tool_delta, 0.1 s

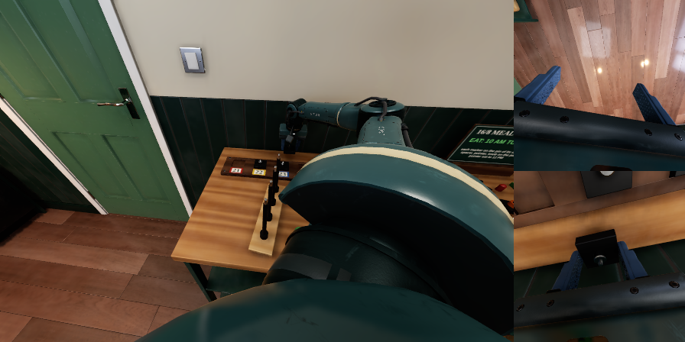R 153 439 693, 1 97 25, -99 -1 10, 54. L -473 280 -277, -1 100 0, -50 0 -86, 110. Base. Head -53 40. Camera 501, 0 64 77, 100 0 0

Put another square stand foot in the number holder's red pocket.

R510545473500500501487 L500500500 B500500500
